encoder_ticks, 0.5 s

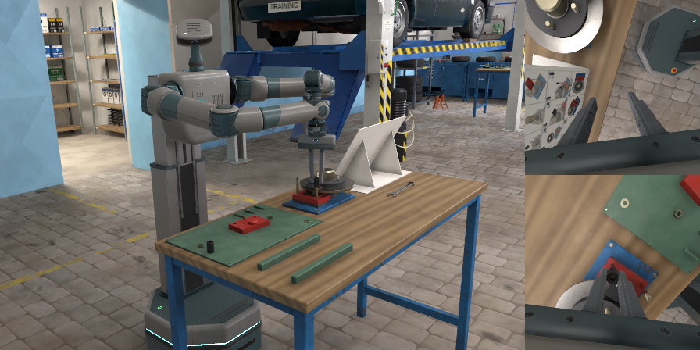R joints 84 9 -84 75 -97 94 -50, 669 21 111, -1 -1 -100, -90 -44 1, 21. L joints 84 64 -73 132 96 -100 2, 442 317 190, 0 0 -100, -92 -40 0, 60. Torso joints 741. Base. Camera 1704 -1426 621, -65 72 -27, 75 66 -3
3004,2146,1092,2896,945,3113,1474,21,3007,2776,1217,3555,3137,906,2070,60,741,0,0,2048

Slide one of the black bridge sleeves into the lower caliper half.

2969,2145,1073,2889,916,3075,1470,12,3007,2776,1217,3555,3137,906,2069,60,741,0,0,2048
